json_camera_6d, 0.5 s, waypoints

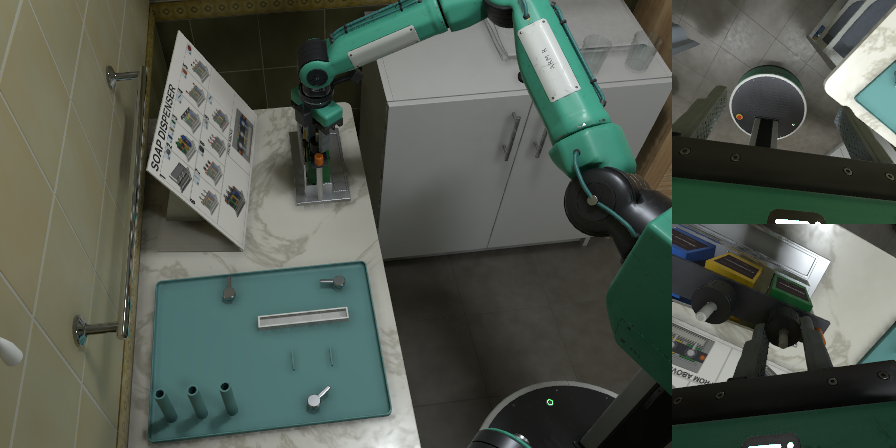R -40 -178 1416, -1 60 80, 66 60 -44, 32. L 142 357 752, 0 61 79, -56 -65 50, 110. Base. Camera 1175, 0 -61 -79
{"right": {"position": [-0.040, -0.178, 1.416], "rotation": [0.750, -0.524, 0.404, 0.661, 0.604, -0.445], "gripper": 0.032}, "left": {"position": [0.142, 0.357, 0.752], "rotation": [-0.825, 0.450, -0.342, -0.565, -0.654, 0.504], "gripper": 0.110}, "base": [0.000, 0.000, 0.000]}

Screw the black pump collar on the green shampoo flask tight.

{"right": {"position": [-0.039, -0.178, 1.416], "rotation": [0.840, -0.432, 0.329, 0.543, 0.668, -0.508], "gripper": 0.022}, "left": {"position": [0.142, 0.357, 0.752], "rotation": [-0.825, 0.449, -0.342, -0.565, -0.654, 0.503], "gripper": 0.110}, "base": [0.000, 0.000, 0.000]}
